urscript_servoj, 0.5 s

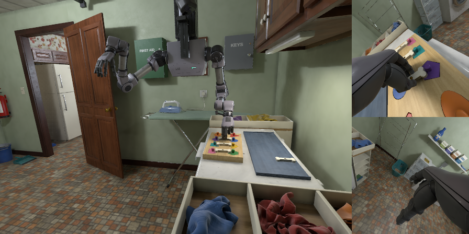R joints 36 42 127 48 -115 26, 487 -386 489, 0 0 -100, 100 0 0, 96, tips 15 -12 123, 26 105 124, 5 106 125, -16 106 122, -40 102 103. L joints -34 6 119 6 -45 -2, 292 282 51, 4 -2 -100, -100 6 -4, 13, tips 15 -33 124, 22 -61 126, 5 -61 126, -12 -43 55, -28 -40 51. Torso joints 792. Base. Camera 1447 275 460, -94 -26 -22, -25 97 -5
servoj([0.6255, 0.7312, 2.2127, 0.8324, -2.0134, 0.4586]) # right
rq_move(0) # right
set_thumb([0.015, -0.012, 0.123]) # right
set_index([0.026, 0.105, 0.124]) # right
set_middle([0.005, 0.106, 0.125]) # right
set_ring([-0.016, 0.106, 0.122]) # right
set_little([-0.040, 0.102, 0.103]) # right
servoj([-0.5914, 0.0980, 2.0689, 0.1132, -0.7931, -0.0275]) # left
rq_move(220) # left
set_thumb([0.015, -0.033, 0.124]) # left
set_index([0.022, -0.061, 0.126]) # left
set_middle([0.005, -0.061, 0.126]) # left
set_ring([-0.012, -0.043, 0.055]) # left
set_little([-0.028, -0.040, 0.051]) # left
set_torso([0.792])
set_base([0.000, 0.000, 0.0000])

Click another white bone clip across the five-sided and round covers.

servoj([0.6243, 0.7309, 2.2131, 0.8315, -2.0126, 0.4586]) # right
servoj([-0.5935, 0.1119, 2.0900, 0.1167, -0.8120, -0.0150]) # left
rq_move(175) # left
set_thumb([0.015, -0.023, 0.124]) # left
set_index([0.023, -0.071, 0.125]) # left
set_middle([0.005, -0.071, 0.125]) # left
set_ring([-0.012, -0.042, 0.059]) # left
set_little([-0.028, -0.038, 0.055]) # left
